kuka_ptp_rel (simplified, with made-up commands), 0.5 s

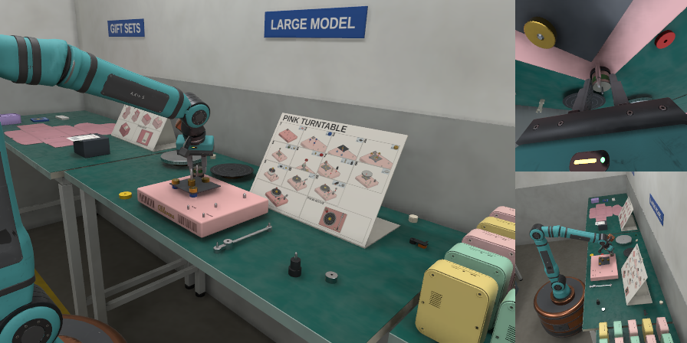R joints -46 -7 118 20 53 -53, 413 448 81, 1 41 -91, -100 2 0, 31. Base. Camera 579 -756 460, 2 95 -30, 100 -1 3

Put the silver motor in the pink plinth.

PTP_REL {A1 -0.07, A2 0.19, A3 0.62, A4 0.21, A5 -0.75, A6 -0.26}
GRIP(0.2)
